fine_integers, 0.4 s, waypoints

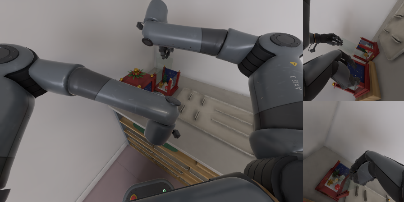R 682 -190 281, 8 -5 -100, 66 -74 9, 0, tips 16 40 123, 24 53 124, 6 53 124, -14 43 56. L 457 -85 146, 61 21 -76, -74 48 -46, 17, tips 17 -23 124, 25 -69 125, 6 -44 75, -13 -40 67. Base. Camera 129 -14 517, 68 -13 -72, -18 -98 0
68178,-19043,28086,28655,10981,862,0,1648,3958,12271,2405,5326,12428,560,5334,12411,-1357,4298,5642,45681,-8494,14570,-13082,20682,-2062,1668,1698,-2309,12376,2550,-6875,12471,560,-4379,7519,-1312,-4039,6680,0,0,0

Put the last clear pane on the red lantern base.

67945,-19430,26803,28839,10730,1591,0,1889,5913,11433,2309,4135,11924,560,4593,12061,-1349,4307,5645,45658,-8547,14574,-13076,20682,-2058,1660,1706,-2314,12298,2533,-6893,12474,560,-4380,7530,-1315,-3971,6639,-1,0,4
